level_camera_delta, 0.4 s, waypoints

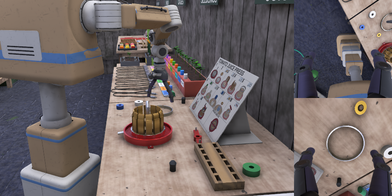R 56 444 1369, 0 100 -1, -77 0 64, 126, tips 0 -75 146, 0 74 147. L -322 112 1495, 0 100 0, 91 0 -42, 126, tips 0 75 146, 0 -74 147. Base. Camera 533, -1 31 95, 100 2 0

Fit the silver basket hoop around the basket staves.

R500539515501500500500t500501501i500500500 L500500500
